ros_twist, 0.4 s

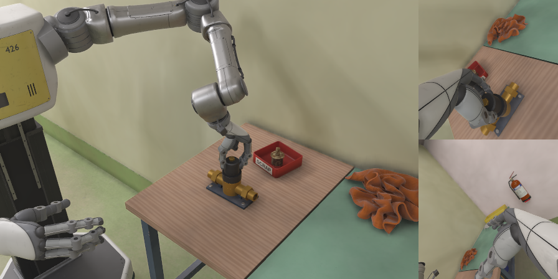R 677 -86 1130, -2 98 -18, 99 4 11, 104, tips 9 -10 133, 25 112 135, 7 113 135, -11 113 131. L 563 424 912, -7 -19 -98, -26 -95 20, 37, tips 14 -23 134, 26 -76 135, 6 -77 135, -11 -47 60. Base. Camera 1276 -284 1665, -63 55 -55, 67 74 -3

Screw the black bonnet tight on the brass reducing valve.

right_twist: {linear: {x: 0.000, y: 0.001, z: 0.000}, angular: {x: 0.00, y: 0.00, z: 0.00}}
right_gripper: {position: 0.104}
right_thumb: {thumb_x: 0.000, thumb_y: 0.000, thumb_z: 0.000}
right_index: {index_x: 0.000, index_y: 0.000, index_z: 0.000}
right_middle: {middle_x: 0.000, middle_y: 0.000, middle_z: 0.000}
right_ring: {ring_x: 0.000, ring_y: 0.000, ring_z: 0.000}
left_twist: {linear: {x: 0.002, y: -0.002, z: -0.001}, angular: {x: 0.00, y: 0.01, z: -1.45}}
left_gripper: {position: 0.022}
left_thumb: {thumb_x: -0.001, thumb_y: 0.018, thumb_z: 0.008}
left_index: {index_x: 0.001, index_y: -0.007, index_z: 0.002}
left_middle: {middle_x: 0.001, middle_y: -0.007, middle_z: 0.003}
left_ring: {ring_x: 0.000, ring_y: 0.000, ring_z: 0.000}
cmd_vel: {linear: {x: 0.000, y: 0.000}, angular: {z: 0.000}}
